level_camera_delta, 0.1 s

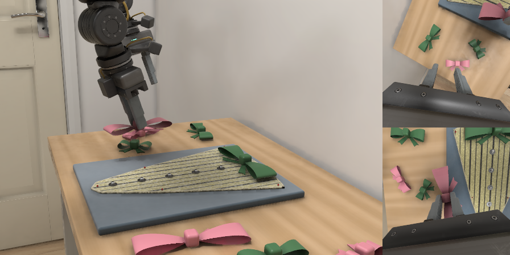R -110 261 899, 27 95 18, 56 0 -83, 21. L -115 221 1107, 34 93 -13, -78 20 -60, 40. Camera 1114, 0 29 96, 100 -1 0

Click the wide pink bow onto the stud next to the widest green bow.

R519499492500521500492 L500500500
